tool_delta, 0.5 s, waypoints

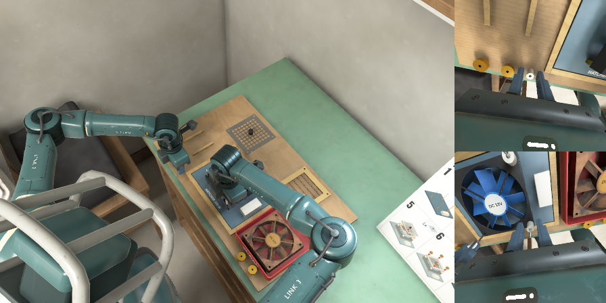R -26 977 467, -1 100 0, 56 0 -83, 26. L -183 1023 604, 1 100 0, 57 0 -82, 26. Base. Camera 1854, -2 84 54, 100 3 0

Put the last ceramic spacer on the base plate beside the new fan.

R500500499500501499500 L500500500501500501474 B499500500
